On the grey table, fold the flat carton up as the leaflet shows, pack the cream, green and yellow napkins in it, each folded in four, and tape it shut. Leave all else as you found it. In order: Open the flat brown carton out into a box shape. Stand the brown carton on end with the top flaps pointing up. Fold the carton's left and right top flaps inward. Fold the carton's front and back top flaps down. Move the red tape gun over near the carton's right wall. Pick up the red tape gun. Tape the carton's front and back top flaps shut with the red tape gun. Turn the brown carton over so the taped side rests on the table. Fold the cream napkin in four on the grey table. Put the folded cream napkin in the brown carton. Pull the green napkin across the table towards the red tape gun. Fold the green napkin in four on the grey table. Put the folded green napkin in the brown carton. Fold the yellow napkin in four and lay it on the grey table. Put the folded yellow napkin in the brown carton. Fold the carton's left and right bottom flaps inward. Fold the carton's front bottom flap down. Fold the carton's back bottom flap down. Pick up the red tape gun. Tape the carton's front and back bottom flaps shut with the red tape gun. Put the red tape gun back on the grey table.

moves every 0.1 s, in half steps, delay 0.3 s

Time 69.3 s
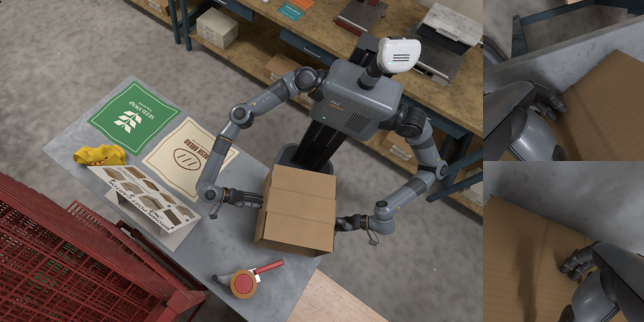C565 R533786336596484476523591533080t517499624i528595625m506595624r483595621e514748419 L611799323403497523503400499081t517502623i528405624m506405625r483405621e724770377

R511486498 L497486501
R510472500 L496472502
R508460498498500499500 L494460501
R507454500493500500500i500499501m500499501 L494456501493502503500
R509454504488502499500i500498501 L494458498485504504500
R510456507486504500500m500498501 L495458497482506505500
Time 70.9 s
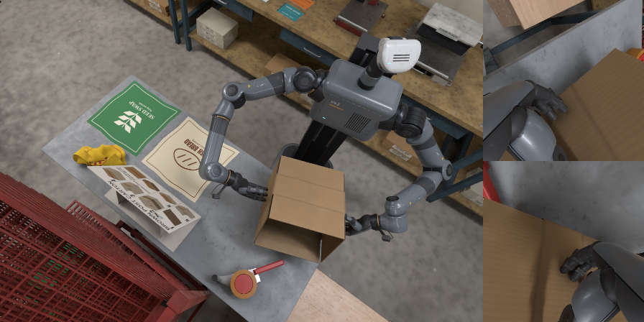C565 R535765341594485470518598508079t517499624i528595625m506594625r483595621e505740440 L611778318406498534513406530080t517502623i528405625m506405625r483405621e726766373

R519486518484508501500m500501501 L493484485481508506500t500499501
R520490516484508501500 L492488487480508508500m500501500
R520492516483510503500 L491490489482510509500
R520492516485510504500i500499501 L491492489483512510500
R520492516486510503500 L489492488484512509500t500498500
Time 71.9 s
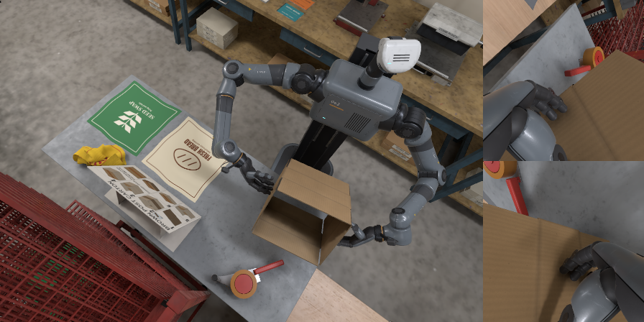C565 R542761351589485456505598479080t517499624i528594625m506596625r483595621e505734467 L609772309415500552535425556080t516502623i528405624m506405625r483405621e719769367

R526496515488510504500 L488496489484512509500m500499500
R524496514489508502500i500499500m500499500 L490496490487510508500t502497500m500499500
R522496510489506502500e507490522 L490498493488508506500m500501500
R519496508492504502500e505494513 L492498497492506504500m500501500
R514496505m500499500 L493500500495504504500
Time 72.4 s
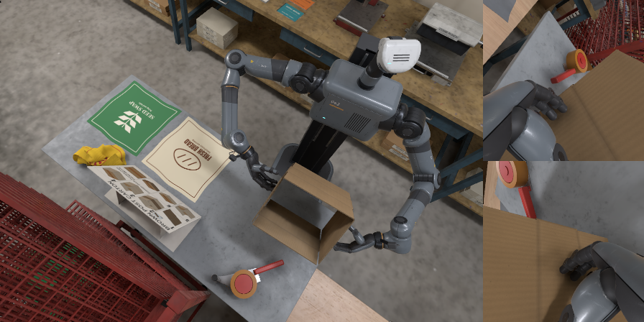C565 R546760355585486449497595468080t517499624i528595625m506596625r483595621e508729477 L608770305420501560546437563080t516501624i528405624m506404624r483405621e714770364

R511496502497500498500
Ri500499500m500499500 Lm500502501
R506496499497498498500 Lt501499501
Lm500503501
hold
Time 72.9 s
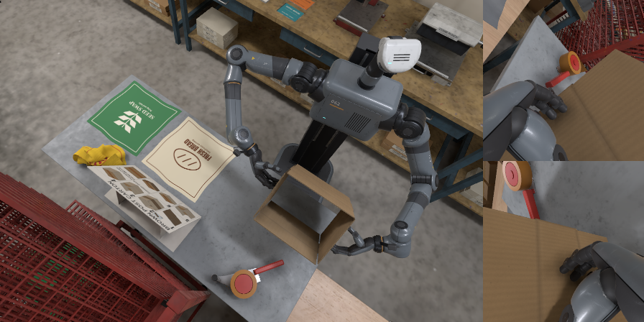C565 R548760357583485446494594465080t517499624i528595625m506595625r483595621e509728480 L607770304422502562549441564080t517501623i528405624m506404624r483405621e712771363

R507496500i500499500 L495498507500502500500
R512498504497500501500 L493498503498504503500t500499500
R518498505493504503500 L491500499494506505500
R525500510489506505500 L489500495492508509500
R528500512488506506500 L487500494489510512500
R530500513488508506500m500501500 L487500494486512513500
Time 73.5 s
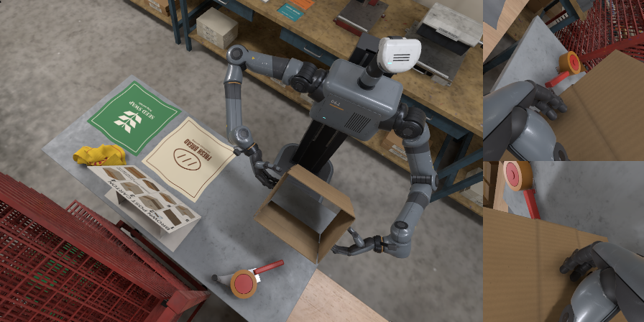C565 R549761357583485446493593464079t517499624i528595625m506594625r483595621e509727481 L607770304423502563551443564080t517502624i528405624m506405625r483405621e711771362

R530500513488508506500i500499500m500501500 L487502494486512513500
R530502513488508506500 L487500494486512513500
R526502511488508506500 L486500495489510512500t501497499
R526502511487508508500 L486500495489510512500
R526502508487508508500 L488502496486512513500t501497500m500501500
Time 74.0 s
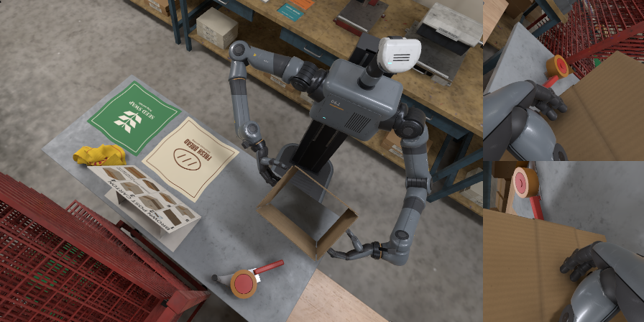C565 R554762361578487439482589457080t517499624i528595624m506595625r483595621e513728488 L606771300429502570562456565080t516502624i528405624m506405625r483405621e704773359

R524502507490508508500i500498501 L489500498486512513500
R524504507490508508500 L488502496488512511500
R524506507487508508500 L488502496489510512500
R524506507489506509500 L489502498488510514500
R526508508489506509500 L489506498488510514500
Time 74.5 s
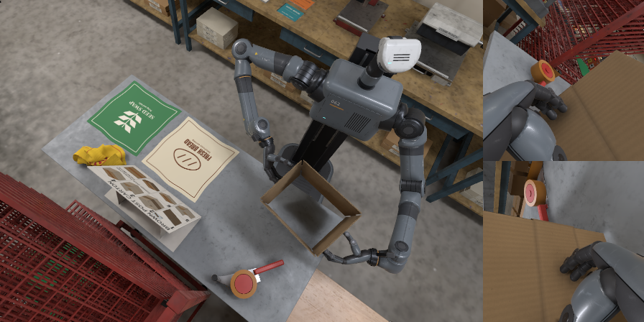C565 R559764363573488433470582452080t517499624i528595625m506595625r483595621e516730493 L604771298435504576572471563080t517502623i528405624m506405624r483405621e697773355

R528512509489506509500 L489510495490510515500t502497501
R527514507490506510500 L489512498490510515500
R524514504492506509500 L489514498490510515500
R519512504492506509500 L491512499491508513500t501497501m500502501
R516510501493504507500 L493510503493506510500
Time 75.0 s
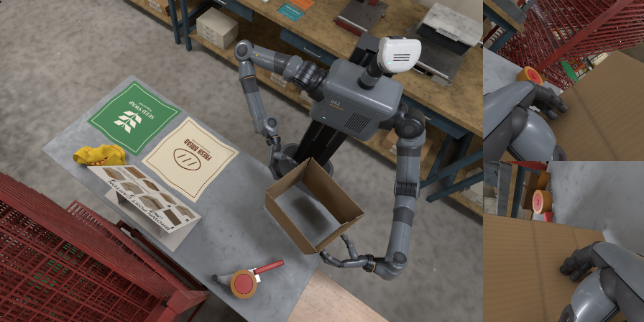C565 R564767366568488428458575448080t517499624i528595625m506595625r483595621e519736496 L602773296442504581580487558080t517502623i528405624m506405624r483405621e689773351

R513506499494502505500 L495508504495506507500
R511504498 L497506505497504505500
R507500497497498501500 L497502505498502503500t500498500
R505498496
Lm500502500
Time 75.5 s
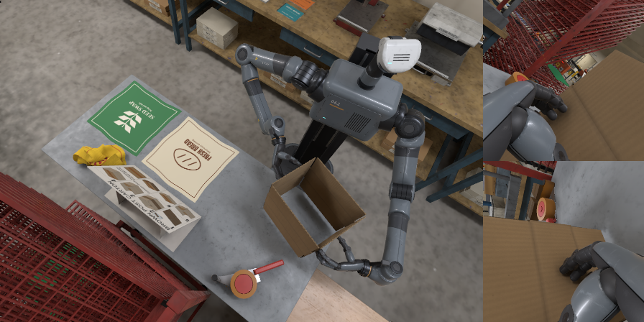C565 R567771367565489425450569447080t517499624i528595625m506595625r483595621e520740496 L601775294446505584584499554079t517501624i528405624m506405625r483405621e683771349

hold
hold
R502498497m500499500 L497504505
R502500497 L497508505
R502504497 L495510507
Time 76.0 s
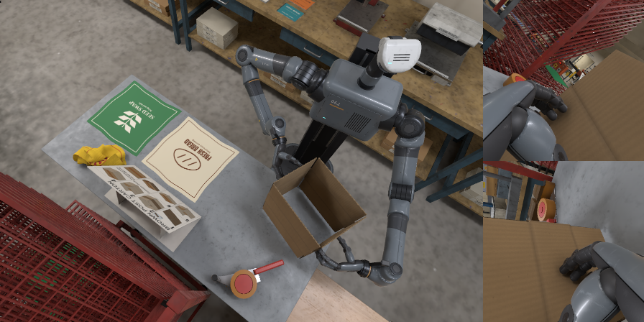C565 R568771367565489424450569447080t517499624i528594625m506595625r483595621e520740496 L601775294446505584584500554080t517502624i528405624m506405625r483405621e683771349

R502506497 L497512505
R503506495 L497512505
R503506495 L497512505
R504506498i500500499m500501500 L495512504
R504506498 L494514505
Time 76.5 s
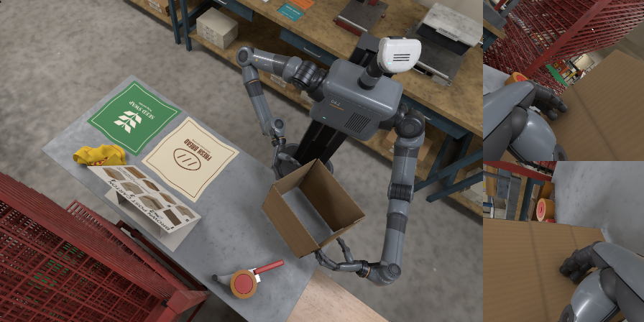C565 R567773367565488424450569447079t517499624i528594625m506595624r483595621e521742496 L601778294446505584584500554080t517502624i528405624m506405624r483405621e682771349

R502506497 L497512505
R502506497i500500501 L497512505
R503504495i500500501 L495510504
R503502495 L495508504
R502500497m500500501 L497506505
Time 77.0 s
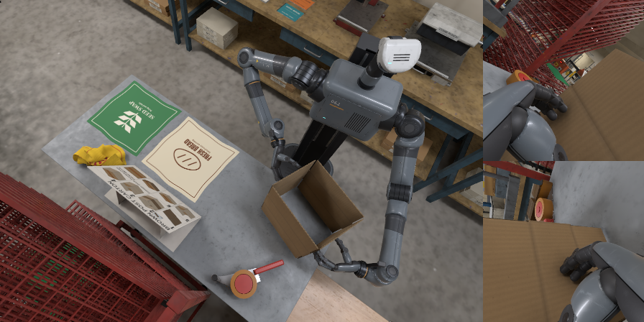C565 R567775367565489425450569447080t517499624i528595624m506595624r483595621e523745497 L600781294447505584585500553080t517502624i528405624m506405625r483405621e681771349

R502500497
R503500495
Lt499497500
Lm500501500
hold
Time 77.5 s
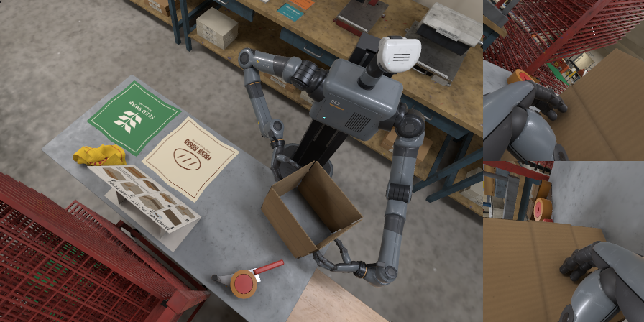C565 R567776367565489425450568447079t517499624i528594625m506595625r483595621e524746497 L600782294447505584585500553080t518502624i528405624m506405624r483405621e680771348

hold
R504496498 L499504502t498497501
R502496501 L501504498
R498498503 L503504495m500500501
R495498507 L506500492t499500500
R494498508499500502500 L507500490t501502499m500499500
R495500511 L508500488t501503499
R493500510 L508500488
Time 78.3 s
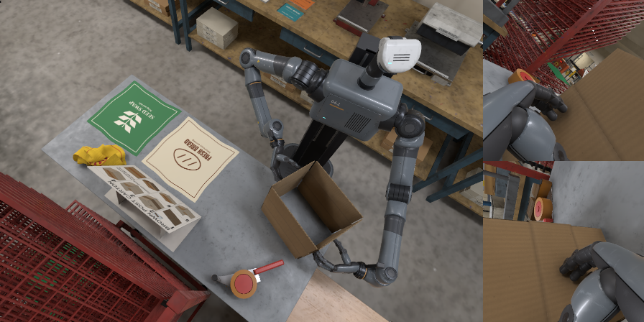C565 R566776367565488425451568446080t517499624i528594625m506596625r483595621e526747500 L601782293447505585585500553077t516499624i528405624m506406625r483405621e680770347

R494500508 L507500490
R495498507 L506500492
R495500507 L506500492
R497500505
L502500497
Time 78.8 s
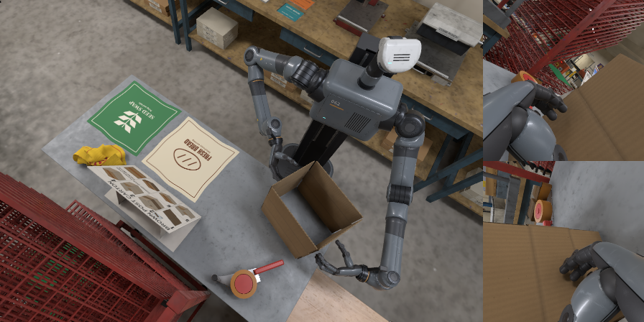C565 R565776370565489425450568446080t517499624i528594625m506596625r483595621e531749504 L603783290447505585585500553080t517502623i528405624m506405625r483405621e679768345

hold
hold
hold
R498494503501496506500t500493500i501507500m500506500r499507500 L504494498493504500500t500504501i500495501m500495500r500496500
R497490505501492513500t500488498i501509499m500511499r499511500 L506490495488508499500t500510499i501491500m500490500r499492500
R494488505501486520500m500510499r499508500 L507484493481510499500t500510498i501491499m500489500r499489500
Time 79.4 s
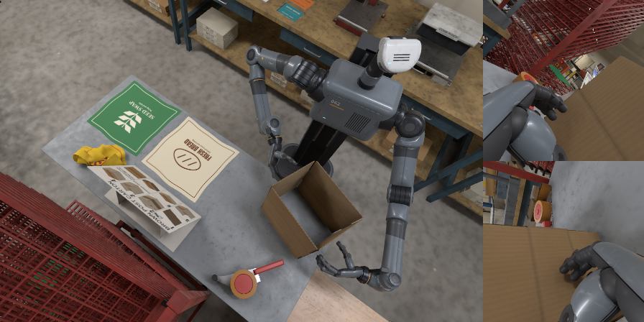C565 R564776370565488425450568446080t517499624i528594625m506596625r483595621e532749505 L603782289447505585585500553080t517502623i528405624m506405625r483405621e678767345

R491486506502482526500i501505499r499506500 L507482493478512500500i501494498
R490486508502482528500 L507480493476514500500i500497499
R493484507502482528500 L509480494476514500500
R494484505501482527500e477454491 L510480492476512500500
R494484505501482527500e481456489 L510480492476512500500
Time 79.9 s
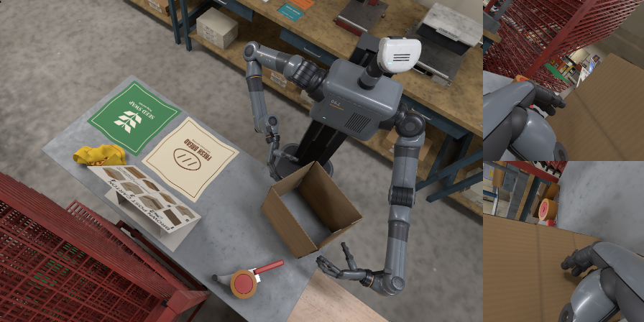C565 R563773372574501433446560441096t516488622i529605624m506606624r482606621e527739504 L605779288454518587589507545096t517512622i529395624m506394625r482394621e676761340

R494484505501482527500 L507478493476514500500
R494484505502482528500 L507478493476514500500
R494484505502482528500 L508480496476514500500
R494484505502482526500 L508480496476514500500
R495482504502482526500 L508480496476514500500
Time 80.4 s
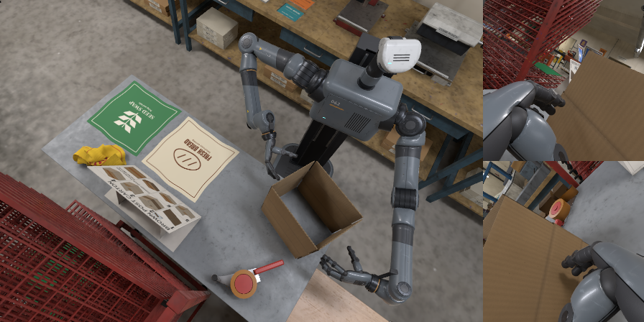C565 R561770374581522446442546432096t516487622i529606623m506607624r482607621e521727501 L608775286465538586594516531096t516513622i529394623m506393625r482393621e673753335

R495482504502482528500 L508480496477514499500
R497484505502482528500 L506480495477514499500
R498486503501482527500e497498493 L505480496476514500500
R496484502501482527500e496502495 L507482497476512500500
R496484502502482526500 L507480497477512501500
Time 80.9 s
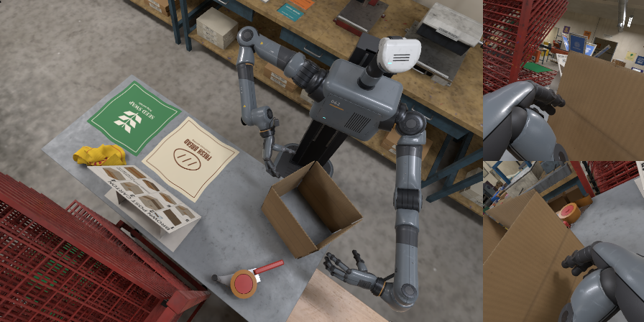C565 R559766376580545461444532424096t516487622i529606623m506607624r482607621e519719499 L610770284476557579597521515096t516513622i529394623m506393625r482393621e672747332

R498484503503482527500 L507480497477514501500
R499484502502482528500 L506482499476514500500
R499484502502482528500 L506482499476512500500
R499484502501480527500 L507482500477512499500
R499484502501480527500 L507480500477514499500e516484494
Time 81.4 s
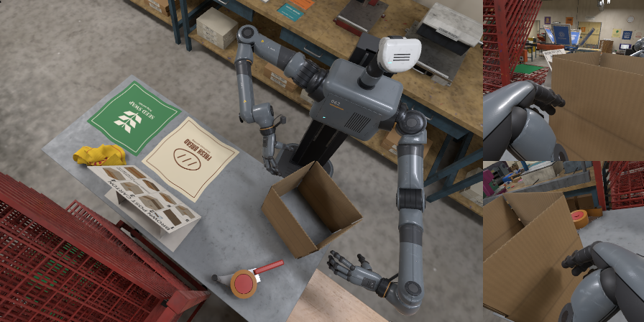C565 R558763377572565475451521415096t516487622i529606623m506607624r482607621e518717496 L612765283485573566597522498096t516513622i529394623m506393625r482393621e672744331

R499486502503482527500 L506480499477514501500e522480493
R501486503503482527500 L506480499477514501500e519484496
R500484500501482527500 L507482500476514500500e519486496
R502484501501482527500 L506482502476512500500e524486497
R501486503502482528500 L506482502476512500500e521488498
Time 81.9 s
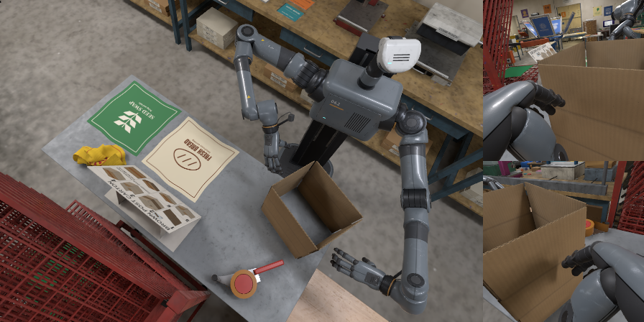C565 R557759378556582487463511408096t516487622i529606623m506607624r482607621e515713492 L614761282492586550596520481096t516513622i529394623m506393625r482393621e677741330

R501486503502482528500 L506482502476514500500
R502486501503482527500 L506482502478514500500
R502486501503482527500 L506482502478512500500e520488499
R502486501501482527500 L505482503476512500500e527484499
R503486502501482527500 L507482505476514500500e526484501
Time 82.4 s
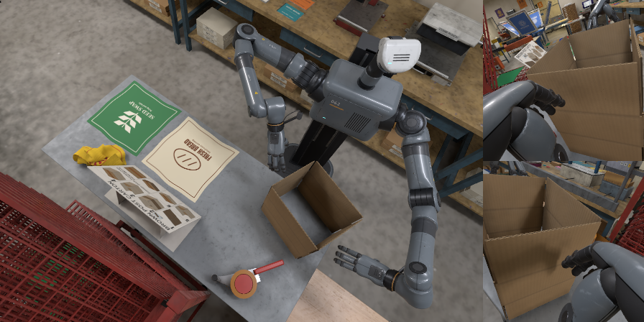C565 R557756379536593495475505403096t516487622i529606623m506607624r482607621e514709488 L616757282497595531593514467096t516513622i529394623m506393625r482393621e681738330

R503488502501482527500 L507484505477514501500
R502490501503484524500 L505486503480512501500
R500492500502488518500 L504488501486508500500
R501494498501492513500 L502492501490506500500
R502496501502494508500 L502494501493504500500
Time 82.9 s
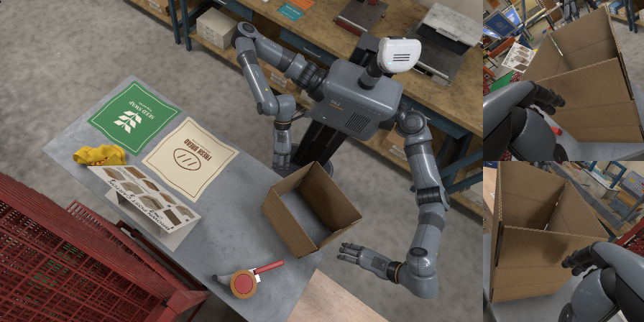C565 R556752379509600501492502400096t516487622i529606623m506607624r482607621e513701482 L618752282500600508588504452096t516513622i529394623m506393625r482393621e688735330

hold
hold
hold
R506500492 L494500508
R511500484 L489500516
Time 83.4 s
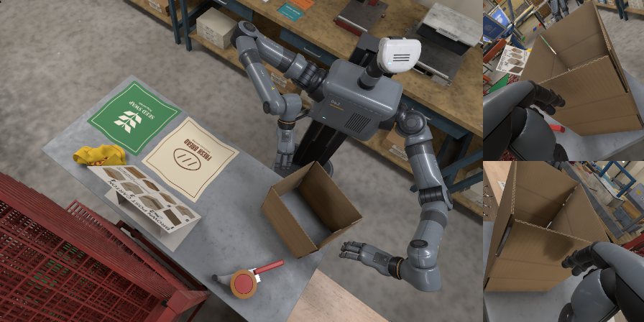C565 R556751379500600502498502400096t516487622i529606623m506607624r482607621e513699480 L619750282500600500586500448096t516513622i529394623m506393625r482393621e689735330

R516500477 L484500523
R518500471 L482500529
R520502468 L480502532
R523502467 L480502532
R522504469 L477504533
